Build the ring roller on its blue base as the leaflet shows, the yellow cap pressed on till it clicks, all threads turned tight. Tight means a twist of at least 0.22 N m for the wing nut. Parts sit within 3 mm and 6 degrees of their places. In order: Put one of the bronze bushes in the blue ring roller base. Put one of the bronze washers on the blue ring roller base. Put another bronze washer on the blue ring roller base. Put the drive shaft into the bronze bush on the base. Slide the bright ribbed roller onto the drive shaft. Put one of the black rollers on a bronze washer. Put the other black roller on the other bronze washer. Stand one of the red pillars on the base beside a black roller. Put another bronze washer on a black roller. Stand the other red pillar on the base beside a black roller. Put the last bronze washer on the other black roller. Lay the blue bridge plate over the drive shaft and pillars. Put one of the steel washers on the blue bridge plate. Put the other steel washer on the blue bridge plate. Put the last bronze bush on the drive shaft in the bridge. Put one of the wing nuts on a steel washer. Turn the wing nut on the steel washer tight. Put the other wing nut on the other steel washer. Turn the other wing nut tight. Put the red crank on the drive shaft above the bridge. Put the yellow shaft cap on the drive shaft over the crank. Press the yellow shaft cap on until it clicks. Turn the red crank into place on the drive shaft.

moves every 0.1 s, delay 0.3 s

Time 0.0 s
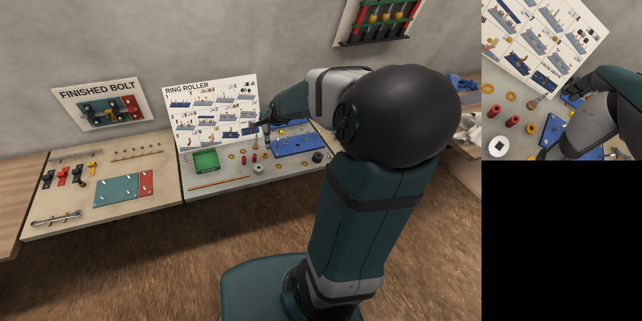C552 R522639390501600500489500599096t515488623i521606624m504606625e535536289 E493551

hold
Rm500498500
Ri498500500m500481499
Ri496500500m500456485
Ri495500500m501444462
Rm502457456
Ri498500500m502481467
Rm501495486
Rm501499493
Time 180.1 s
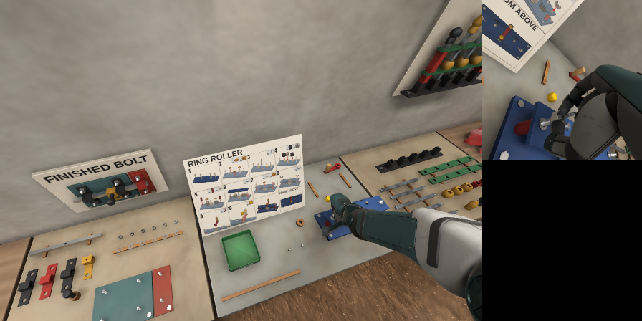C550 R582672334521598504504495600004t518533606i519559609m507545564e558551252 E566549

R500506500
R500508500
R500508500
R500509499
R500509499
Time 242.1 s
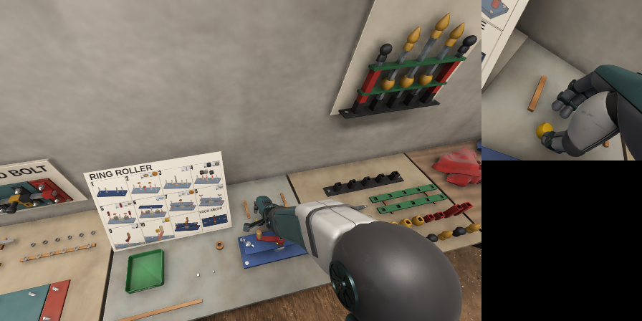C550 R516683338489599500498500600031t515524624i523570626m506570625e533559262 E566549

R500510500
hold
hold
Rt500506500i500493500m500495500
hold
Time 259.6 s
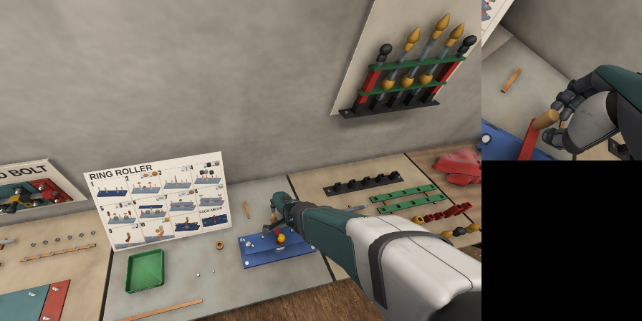C550 R530663329500600500492500600026t516527624i524569625m506566625e540544243 E566549

R500487499i500499500m500501500
R500482496
R499479492t500494500i500506500m500506500
R498481486t500482500i500518500m500518500
R497485482500499500500t500481500i500519500m500519500
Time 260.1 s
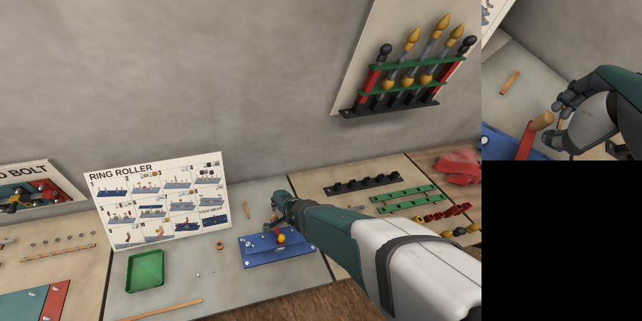C550 R529658329500600500492500600027t516526624i524568625m506568625e540542240 E566549

R497487480
R496487480500499500500m500505500
R496487480500499500500
R496488480499498500500
R497488480
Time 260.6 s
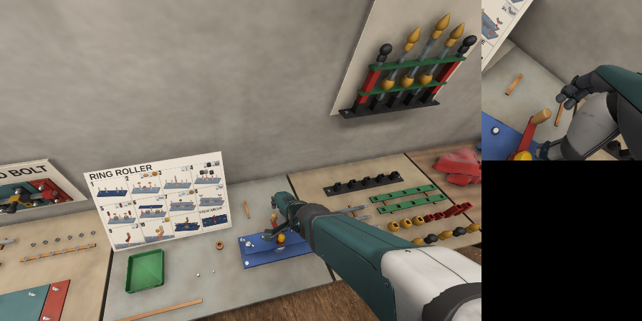C550 R528650320500600501491499600065t515507624i524587625m507587625e540537227 E566549

R497489483500499500500
R498493489
hold
hold
hold
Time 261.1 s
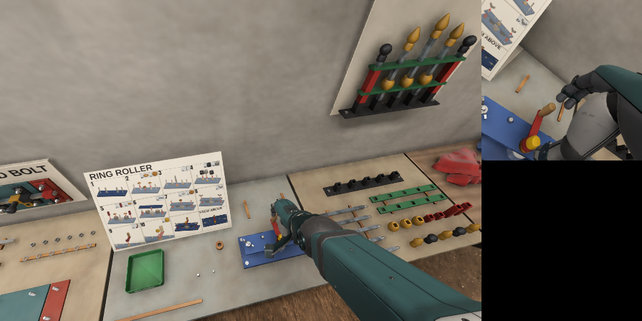C550 R526644311500600501489499599066t515506624i524587625m507587625e541534216 E566549

hold
hold
hold
hold
hold
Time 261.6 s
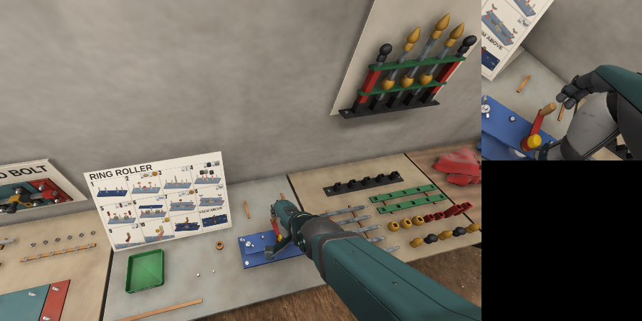C550 R526644311500600500489499599066t515506624i524587625m507587625e541534216 E566549

hold
hold
hold
hold
hold
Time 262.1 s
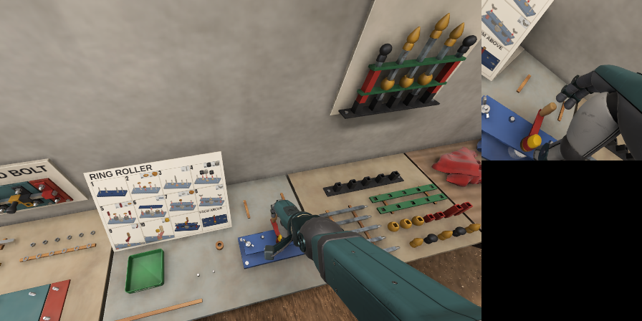C550 R526644311500600500489499599066t515506624i524587625m507587625e541534216 E566549

done
